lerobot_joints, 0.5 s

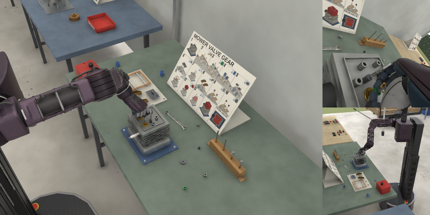R joints 97 -10 -128 79 74 -81 134, 518 55 139, 2 -7 -100, 76 -65 6, 1, tips 16 28 90, 16 46 91, 5 37 53, -8 36 47, -18 35 43. Torso joints 733. Base. Camera 349 -833 1080, 20 68 -70, 96 -27 1
{"j1.pos": 96.5, "j2.pos": -9.7, "j3.pos": -128.0, "j4.pos": 79.0, "j5.pos": 73.7, "j6.pos": -81.1, "j7.pos": 133.8, "grip.pos": 2, "thumb_x.pos": 16.2, "thumb_y.pos": 28.0, "thumb_z.pos": 89.7, "index_x.pos": 16.1, "index_y.pos": 46.3, "index_z.pos": 91.1, "middle_x.pos": 5.2, "middle_y.pos": 37.4, "middle_z.pos": 52.7, "ring_x.pos": -8.2, "ring_y.pos": 35.7, "ring_z.pos": 47.4, "little_x.pos": -18.4, "little_y.pos": 35.3, "little_z.pos": 43.1, "t1.pos": 732.8, "forward.pos": 0.0, "left.pos": 0.0, "turn_left.pos": 0.0}

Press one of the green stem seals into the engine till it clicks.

{"j1.pos": 96.6, "j2.pos": -9.6, "j3.pos": -128.0, "j4.pos": 79.0, "j5.pos": 73.8, "j6.pos": -81.1, "j7.pos": 133.7, "grip.pos": 15, "thumb_x.pos": 14.5, "thumb_y.pos": 20.7, "thumb_z.pos": 90.3, "index_x.pos": 15.1, "index_y.pos": 55.9, "index_z.pos": 91.3, "middle_x.pos": 5.2, "middle_y.pos": 36.5, "middle_z.pos": 59.3, "ring_x.pos": -8.2, "ring_y.pos": 33.7, "ring_z.pos": 52.3, "little_x.pos": -18.4, "little_y.pos": 34.3, "little_z.pos": 46.1, "t1.pos": 732.8, "forward.pos": 0.0, "left.pos": 0.0, "turn_left.pos": 0.0}
